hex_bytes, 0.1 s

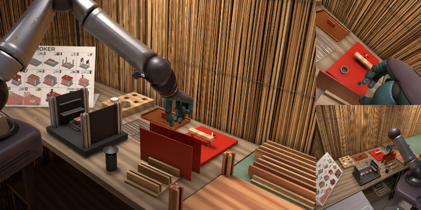R 66 480 1013, 2 100 2, 61 -3 79, 20, tips 15 29 124, 24 64 126, 6 64 126, -10 40 66, -22 39 60. Base. Camera 654, 1 39 92, 100 -2 0

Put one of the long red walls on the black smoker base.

8047FD85D800800800C9F800800800800800800800800800800800800800800800800800800
